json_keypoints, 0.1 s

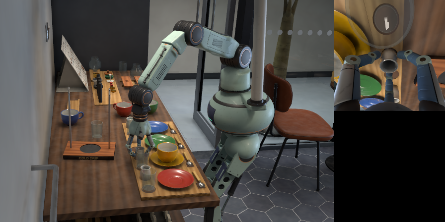R 453 398 43, -1 -1 -100, 88 -47 -1, 43, tips 0 -31 146, 25 14 146, -25 14 146. Base. Camera 499 1905 834, -9 -92 -37, -100 8 5
{"arm": {"points": [454.3, 399.0, 163.4, 424.9, 412.7, 43.6, 480.6, 383.2, 43.1], "thumb": [0.0, -30.7, 146.0], "index": [25.2, 14.3, 145.8], "middle": [-25.2, 14.2, 145.8]}, "base": [0.0, 0.0, 0.000]}

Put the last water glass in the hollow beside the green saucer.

{"arm": {"points": [454.3, 399.0, 163.6, 422.7, 413.9, 43.8, 482.9, 382.0, 43.3], "thumb": [0.0, -32.3, 146.0], "index": [27.3, 15.2, 145.8], "middle": [-27.3, 15.6, 145.7]}, "base": [-0.1, 0.1, 0.000]}
